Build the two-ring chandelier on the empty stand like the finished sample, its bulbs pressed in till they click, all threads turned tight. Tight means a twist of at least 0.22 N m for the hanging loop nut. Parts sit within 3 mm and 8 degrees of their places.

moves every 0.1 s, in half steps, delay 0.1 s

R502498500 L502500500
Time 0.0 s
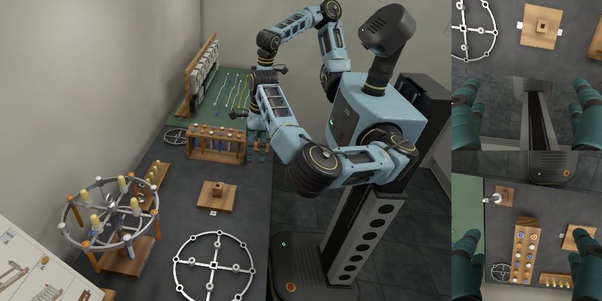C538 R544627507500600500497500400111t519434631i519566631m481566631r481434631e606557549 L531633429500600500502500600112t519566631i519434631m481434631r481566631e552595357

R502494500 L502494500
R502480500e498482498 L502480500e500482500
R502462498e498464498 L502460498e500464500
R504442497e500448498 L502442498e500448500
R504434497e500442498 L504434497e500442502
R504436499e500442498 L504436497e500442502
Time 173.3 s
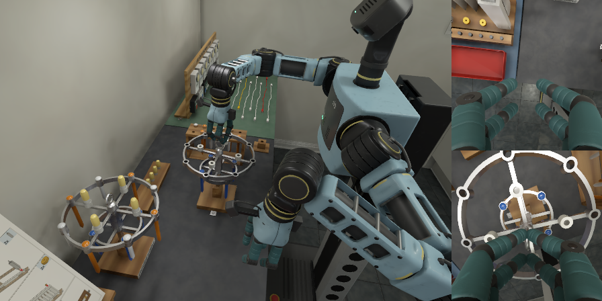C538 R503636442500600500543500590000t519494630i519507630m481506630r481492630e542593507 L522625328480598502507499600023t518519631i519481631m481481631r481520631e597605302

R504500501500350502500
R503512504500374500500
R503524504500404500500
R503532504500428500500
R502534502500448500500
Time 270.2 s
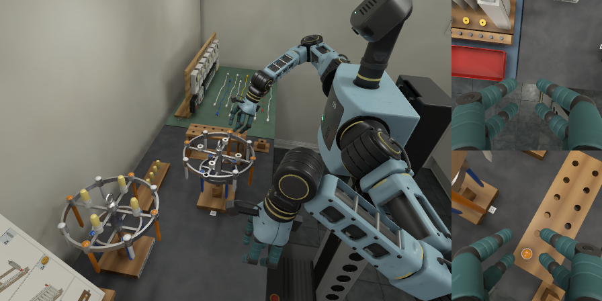C538 R521661500460590486466500594032t519476631i519524631m481524631r481476631e601591554 L522625328480598502507499600023t518519631i519481631m481481631r481520631e596605302

R504542499
R504542499
R504540499
R504536499e492514499 Le502500500
R504524499
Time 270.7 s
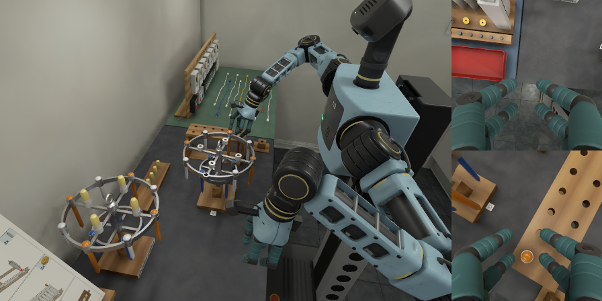C538 R521668500461591485465500594032t519476631i519524631m481524631r481476631e598592554 L522625328480598502507499600023t518519631i519481631m481481631r481520631e596605302

hold
hold
R502502502t500506500i500495500m500494500r500505500
Rm500490500
Rt500506500i500495500m500495500r500505500
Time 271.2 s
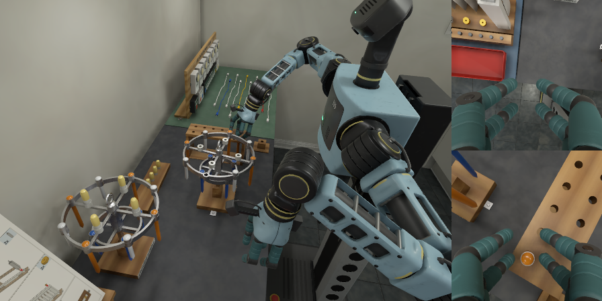C538 R521671500461591485465500594030t519477631i519524631m481523631r481476631e598594553 L522625328480598502507499600023t518519631i519481631m481481631r481520631e596605302

Rt500506500i500495500m500495500r500500499
Ri500495500m500499500r500499500
Rt500501499i500499499m500498499r500503499
R502500500t500503498i500495498m500493498r500509498
Rt500505497i500492496m500489496r500513496
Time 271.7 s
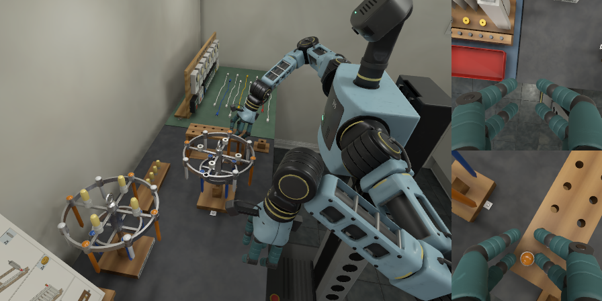C538 R521671500461591485465500594015t519485631i519517631m481518631r481478631e598594554 L522625329480598502507499600023t518519631i519481631m481481631r481520631e596605302

Rt500506498i500491497m500488496r500513496
Rt500505499i500492498m500488496r500510497
Rt500503499i500495499m500488496r500510497
Ri500497499
Rt500494503i500508504m500499501r500501502
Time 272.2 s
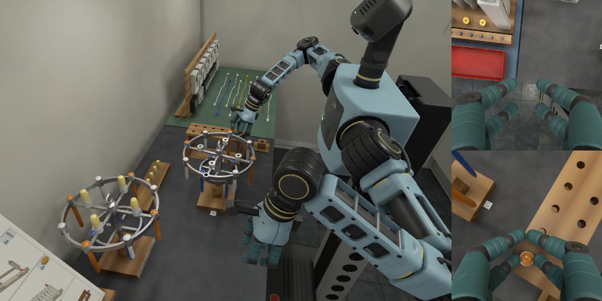C538 R521671500461591485465500594000t519492628i519507627m481515630r481484630e598594554 L522625329480598502507499600023t518519631i519481631m481481631r481520631e596605302

Rr500502502
R502494500
R502476500
R502454500t500499500
R502428500m500496499r500503499
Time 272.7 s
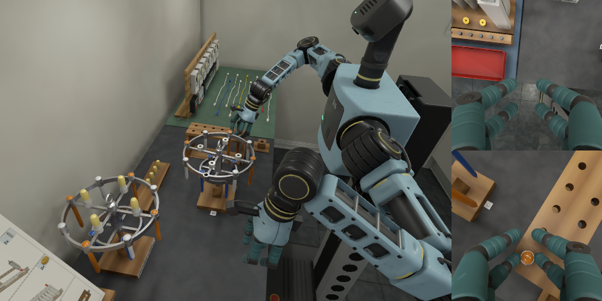C538 R521670500461591485465500594012t519486631i519514631m481517632r481484632e598594554 L522625328480598502507499600023t518519631i519481631m481481631r481520631e596605302

R502414500m500496499
R502406500m500495499r500504498
R502402500r500504498
R500402502
R502400500m500495498r500505498
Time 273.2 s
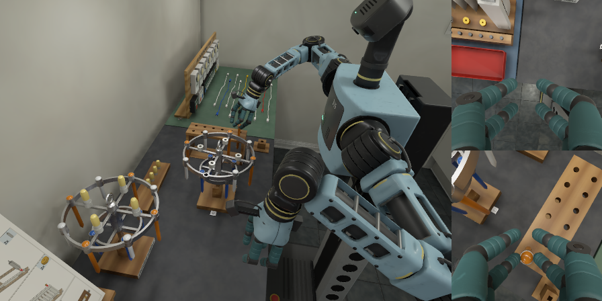C538 R521655500461591485465500594013t519485631i519514631m481516632r481484632e603592554 L522625328480598502507499600023t518519631i519481631m481481631r481520631e596605302

R501400496
R502396487m500494498
R497394462m500494498r500505498e467462496
R494394434r500506498e441442488
R490394410
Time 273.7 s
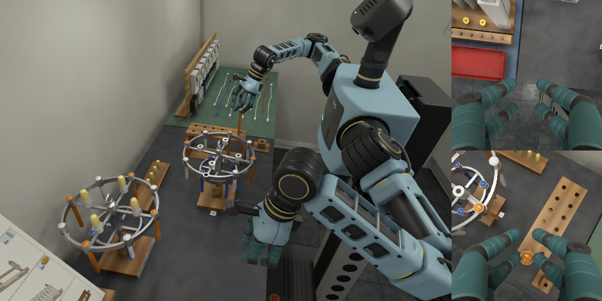C538 R521635498461591485465500594013t519485631i519514631m481516632r481484632e602588554 L522625329480598502507499600023t518519631i519481631m481481631r481520631e596605302

R490394398m500493497
R489398392
R488404386r500507497
R484422377
R479442368e401422420
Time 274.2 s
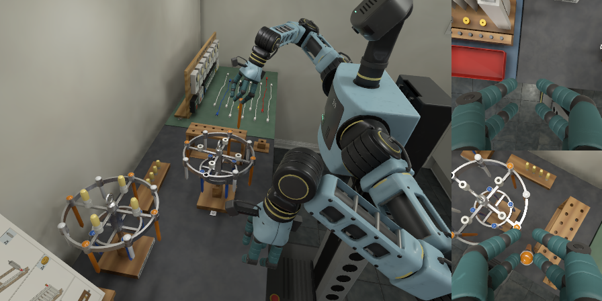C538 R519615479461591486466500594013t519485631i519514631m481516631r481484631e586574548 L522625328481598502507499600023t518519631i519481631m481481631r481520631e597605302

R471464361r500507498
R465482358m500492498r500508498
R455494360m500492497
R447502361
R440506364e417478376
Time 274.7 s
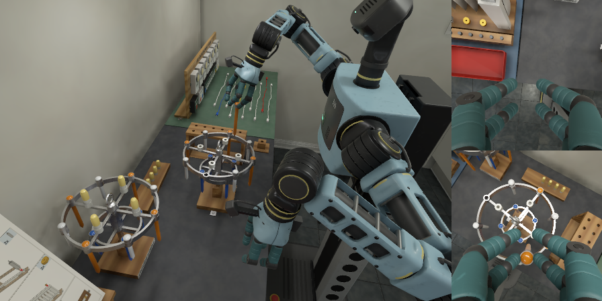C538 R513607453461591486466500594013t519485631i519514631m481516631r481484631e566561530 L522625328480598502507499600023t518519631i519481631m481481631r481520631e597605302

R434510367m500492497e427488373
R431514372r500509497e435498371
R432516378m500491497e443510374
R441514395e456514388
R451512415
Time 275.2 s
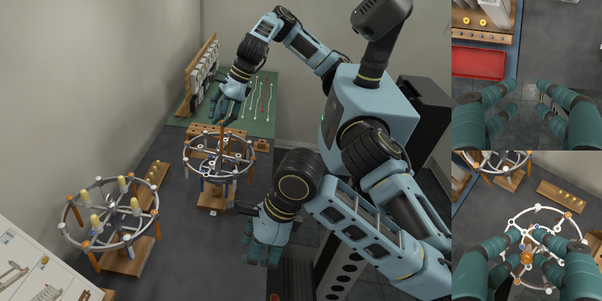C538 R500609426462591486465500594013t519485631i519514631m481515631r481484631e551558505 L522625328480598502507499600023t518519631i519481631m481481631r481520631e597605302

R468508447r500510497
hold
Rr500510496
hold
Rm500490497r500510496
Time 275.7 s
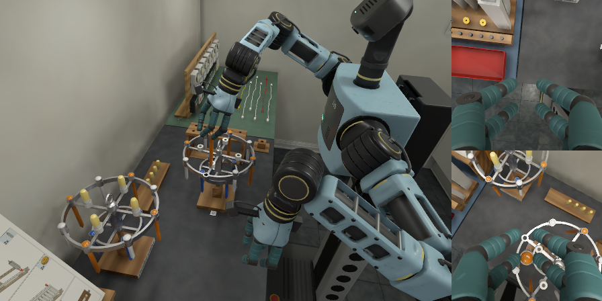C538 R494611415461591486465500594013t519485631i519514631m481515631r481484632e547560493 L522625328480598502507499600023t518519631i519481631m481481631r481520631e597605302

Rr500510496
hold
Rr500510496
R503498504m500489496
R503498506
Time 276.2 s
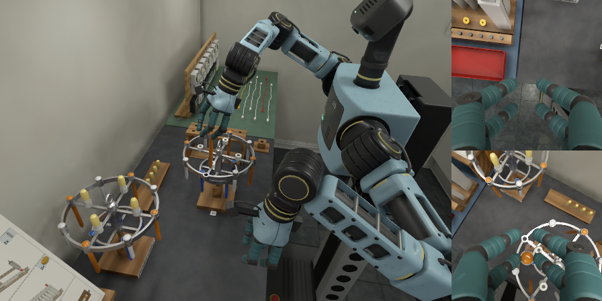C538 R493611415461591485465500594013t519485631i519514631m481516632r481485631e547560493 L522625328480598502507499600023t518519631i519481631m481481631r481520631e597605302

Rr500510496
Rm500488496
hold
hold
R495500495
R488502488r500511497
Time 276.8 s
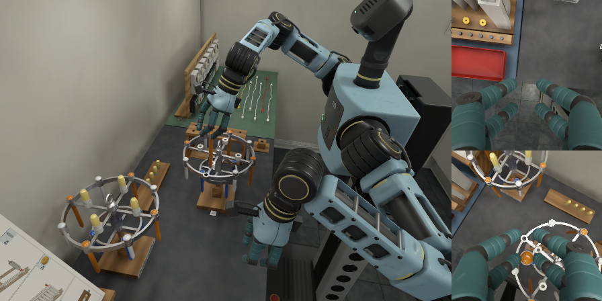C538 R493611415461591485465500594013t519485631i519514631m481515631r481485631e547560493 L522625328480598502507499600023t518519631i519481631m481481631r481520631e597605302

R483504483498500500500m500488495r500511496
R482506481
R487512486r500512496
R495522493
R500530498m500488496
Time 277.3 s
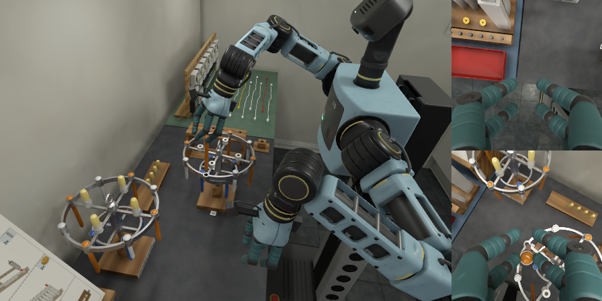C538 R490612412461591485465501594013t519485631i519514631m481515631r481484631e546562489 L522625328480598502507499600023t518519631i519481631m481481631r481520631e597605302

R502540502
R502558502
R502576502m500487495r500513495
R502592502
R504600501
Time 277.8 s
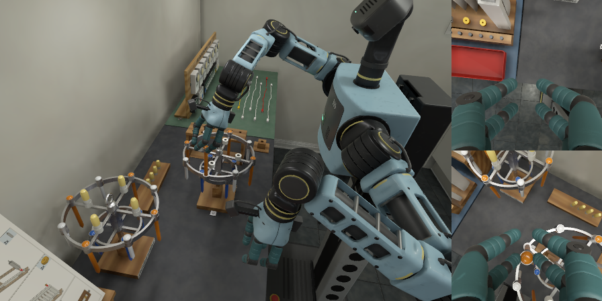C538 R489623411461591485465501594013t519485631i519514631m481515631r481485631e544565489 L522625328480598502507499600023t518519631i519481631m481481631r481520631e597605302

R505602503
R505600503
R505586503r500513495
R504568501
R502542502m500486494
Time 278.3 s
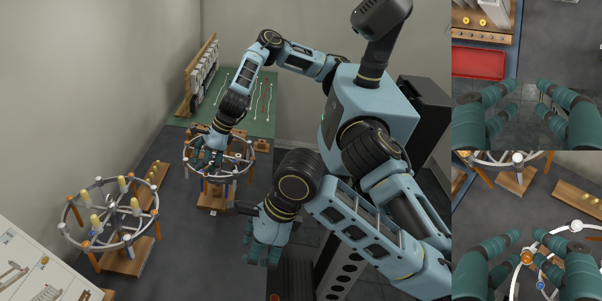C538 R490642412461591485465501594013t519485631i519514631m481515631r481485631e541573488 L522625328480598502507499600023t518519631i519481631m481481631r481520631e597605302

Rr500514495
hold
hold
Rr500514494
hold
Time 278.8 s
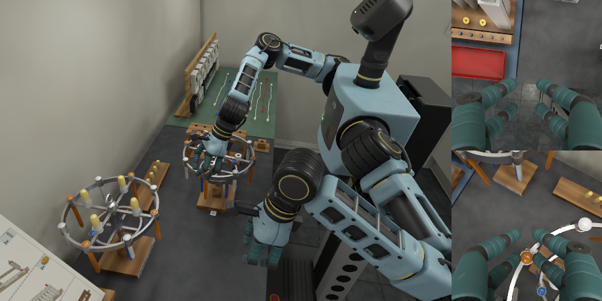C538 R490646411461591485465501594013t519485631i519514631m481515631r481485631e541575488 L522625328480598502507499600023t518519631i519481631m481481631r481520631e597605302

Rt500494500i500506500m500492495r500509495
Rt500490500i500510500m500498496r500503496
Rm500499496r500501496
Rm500500497r500499497
Rm500501499r500498499
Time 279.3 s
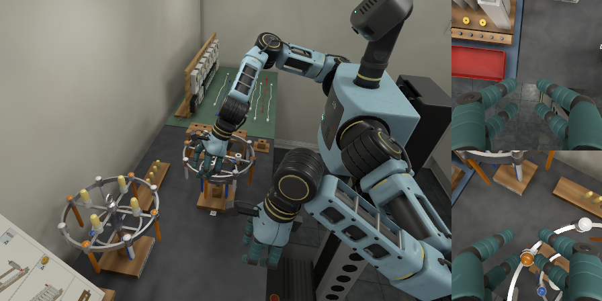C538 R490646411461591485465501594030t519476631i519523631m481517629r481484629e541575488 L522625328480598502507499600023t518519631i519481631m481481631r481520631e597605302

Rm500503500r500497500
R502496502m500504501r500496501
R502484502m500506503r500494503
R502470502m500505503
R503458504m500504502r500496502
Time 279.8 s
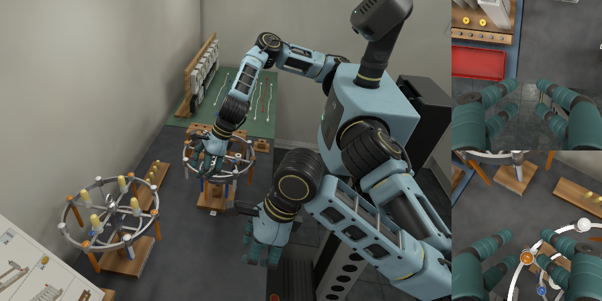C538 R490645411461591485465501594032t519475631i519524631m481522630r481478630e541575488 L522625328480598502507499600023t518519631i519481631m481481631r481520631e597605302

R503456504
R503466504
R504480501
hold
R502496502
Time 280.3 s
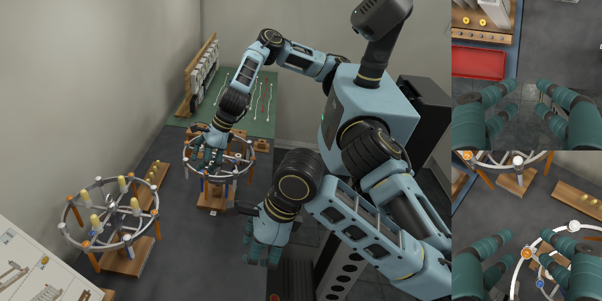C538 R490638412461591485465501594032t519475631i519524631m481524631r481476631e542572489 L522625328480598502507499600023t518519631i519481631m481481631r481520631e597605302

hold
hold
B503500500
B510500500
B522501500
B534501500
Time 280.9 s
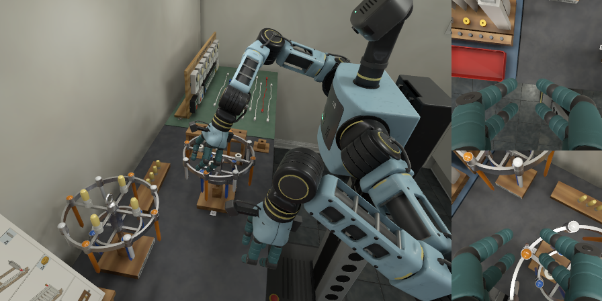C538 R489638412460591485465501594032t519475631i519524631m481524631r481476631e540572489 L522624328480598502507499600023t518519631i519481631m481481631r481520631e595605302

B543501500
B550502500
B555502500
B556502500
B554501500
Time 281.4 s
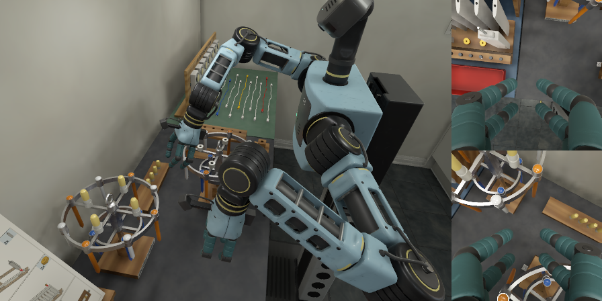C538 R466638415461591485465501594032t519475631i519524631m481524631r481476631e518572492 L498625332480598502507499600023t518519631i519481631m481481631r481520631e573605305

B550502500
B544501500
B535501500
B524501500
B512501500
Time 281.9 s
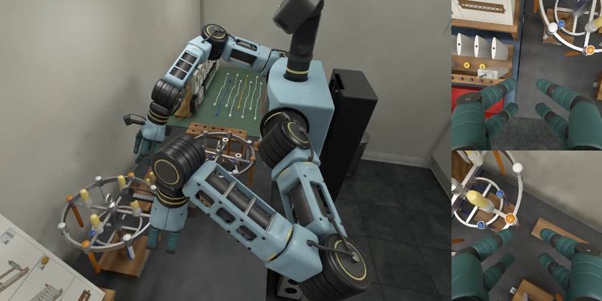C538 R441639418461591485465501594032t519475631i519524631m481524631r481476631e494572496 L474625335481598502507499600023t518519631i519481631m481481631r481520631e549605309

hold
hold
hold
hold
hold
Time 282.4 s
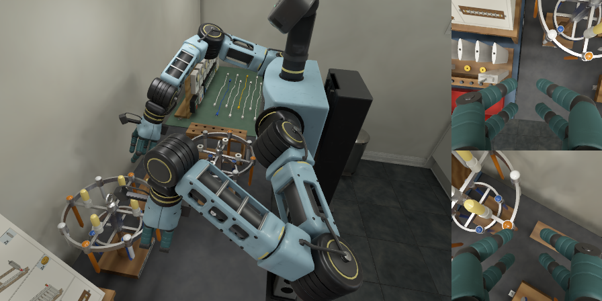C538 R440638418460591485465501594032t519475631i519524631m481524631r481476631e491572496 L472624335480598502507499600023t518519631i519481631m481481631r481520631e546605309

hold
hold
hold
R502508514502500498500
R499520529501500496500
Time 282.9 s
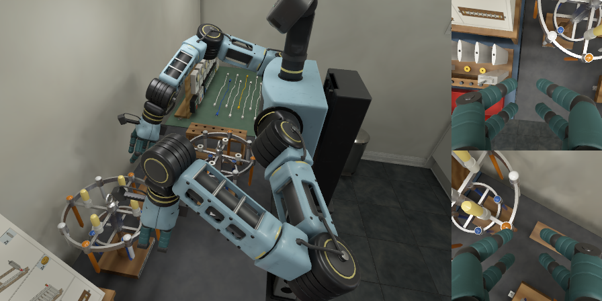C538 R439638418461591485465501594032t519475631i519524631m481524631r481476631e491572496 L471625335480598502507499600023t518519631i519481631m481481631r481520631e546605309

R495542552503500491500
R492558572504500487500
R492572591507500483500
R491580601509500480500
R490586607508500478500
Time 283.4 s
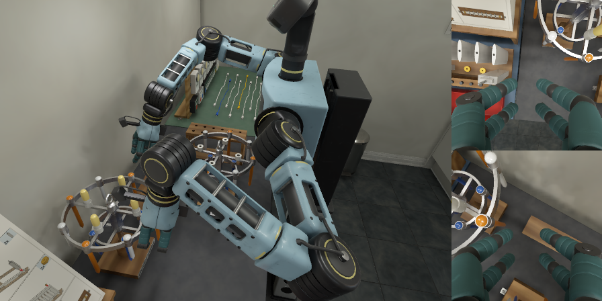C538 R437646428466593487465501594032t519475631i519524631m481524631r481476631e490576502 L471625335481598502507499600023t518519631i519481631m481481631r481520631e546605309

R491588609508500478500
R489588610508500478500
R489588610509500480500
R491590611509500480500
R491590611509500480500
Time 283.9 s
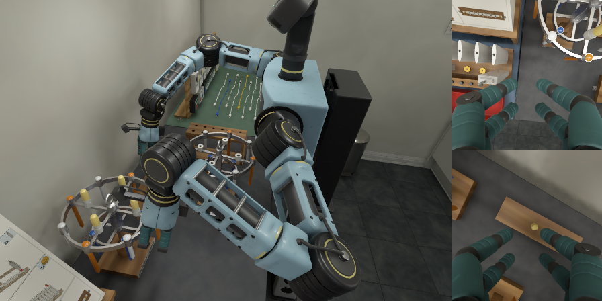C538 R435663449480598492465501594032t519475631i519524631m481524631r481476631e491585511 L471625335480598502507499600023t518519631i519481631m481481631r481520631e546605309

R491590611509500480500
R491586609509500480500
R491578597507500483500
R492566583507500484500
R495550564506500489500
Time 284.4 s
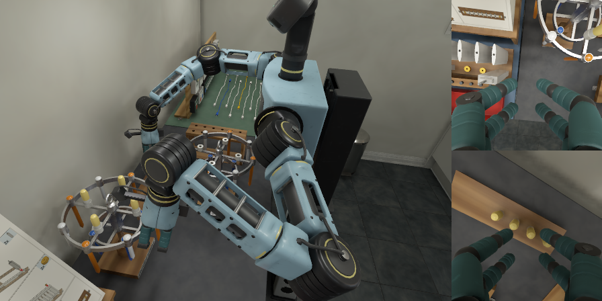C538 R433681470494600497465500594032t519475631i519524631m481524631r481476631e492596515 L471625335480598502507499600023t518519631i519481631m481481631r481520631e546605309

R498536545505500491500
R499520527
R502510514
hold
hold
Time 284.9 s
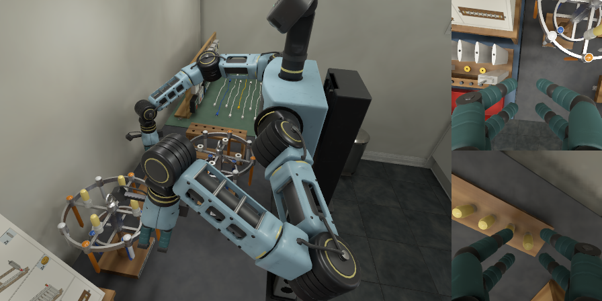C538 R432688479500600500465500594032t519475631i519524631m481524631r481476631e492601515 L471625335480598502507499600023t518519631i519481631m481481631r481520631e546605309

hold
R500516502
R498534502
R498548502
R500548500
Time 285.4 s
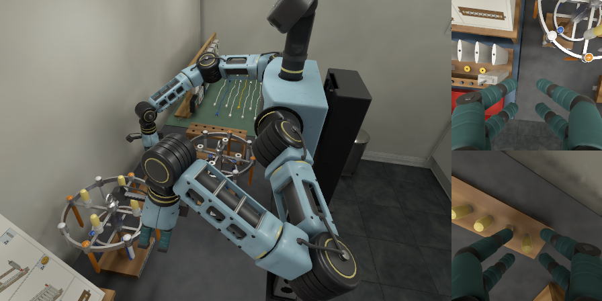C538 R432691479500600500465500594032t519475631i519524631m481524631r481476631e492602514 L471625335480598502507499600023t518519631i519481631m481481631r481520631e546605309

R500544502500502502500
R502538502
R502528502
hold
hold
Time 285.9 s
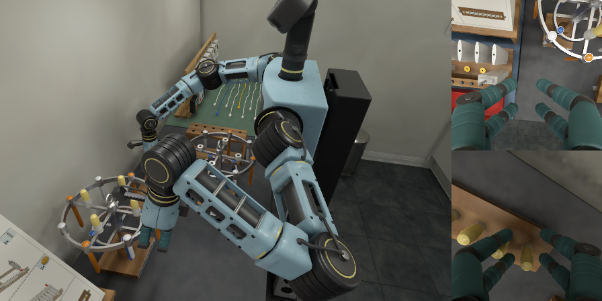C538 R431699479500600500466500594032t519475631i519524631m481524631r481476631e492608510 L471625335480598502507499600023t518519631i519481631m481481631r481520631e546605309

Rt500505500i500494500m500495500r500505500
hold
Rt500505500m500495500r500505500
Rt500505500i500494500m500495500r500505500
Rt500505500m500495500r500505500
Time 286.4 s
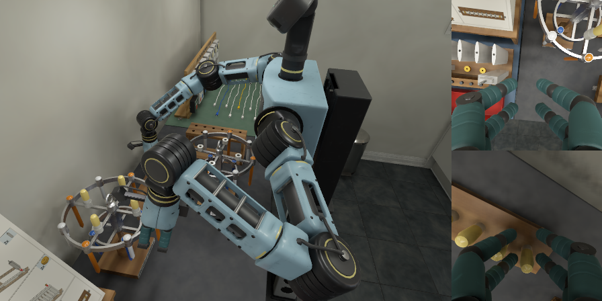C538 R431700479500600500466500594022t519481631i519519631m481519631r481481631e492609510 L471625335480598502507499600023t518519631i519481631m481481631r481520631e546605309

Rt500504499i500493498m500494498r500506498
Rt500514494i500479490m500479491r500521491
Rt500521489i500469482m500468482r500532482
R502494502t500517492i500475486m500471484r500529484
R502474502t500493504i500511505m500501501r500500501
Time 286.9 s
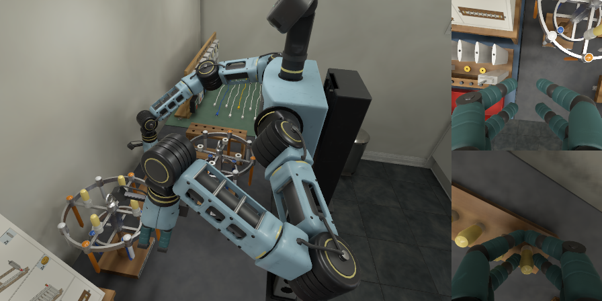C538 R431700479500600500466500594000t519493627i519503626m481514630r481486630e492609510 L471625335480598502507499600023t518519631i519481631m481481631r481520631e546605309

R502448502t500492504i500513505r500499501
R504424501t500492503r500500501
R510406498t500496501e502436532
R531396491500502500500i500502501m500498500e505424540
R554388482500504500500r500502500
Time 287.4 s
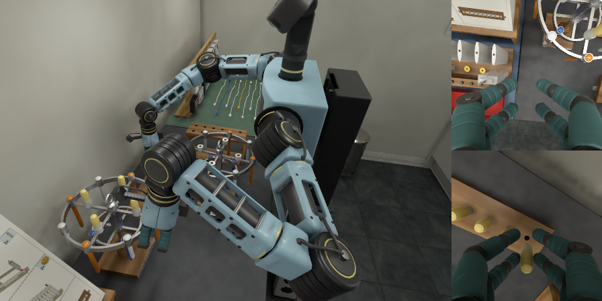C538 R432688479499600500466499594014t519485631i519515631m481516631r481484632e492602514 L471625335480598502507499600023t518519631i519481631m481481631r481520631e546605309

R575386475500506498500t500501500
R588384470500508498500m500497500r500503499
R594384467500508498500
R596384467500508498500m500497499
R595384465500508498500r500503499
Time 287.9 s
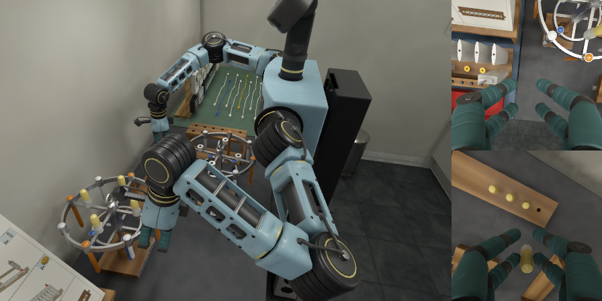C538 R446666473498600500470499595013t519485631i519515631m481516632r481484632e496586524 L471625335481598502507499600023t518519631i519481631m481481631r481520631e546605309

R596386467500508498500
R596384467500508498500m500496499e534434520
R596386467500508498500r500504499e533434514
R597386465499508496500m500496498e532436511
R599388464499508496500r500504498e532440507
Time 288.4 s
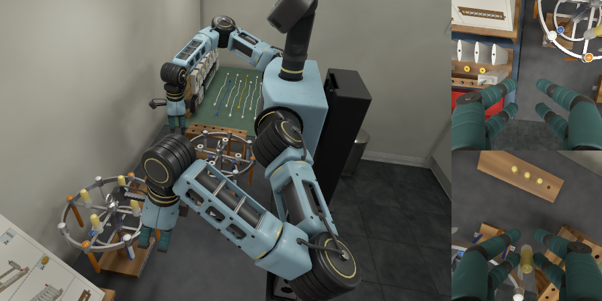C538 R464644467498600500475499597013t519485631i519515631m481516632r481484632e503573530 L471625335481598502507499600023t518519631i519481631m481481631r481520631e546605309

R605396463499508496500e531444503
R611406460500510498500
R622432452500510498500r500505498
R628458443500510498500m500495499
R628482429500510498500e496456454
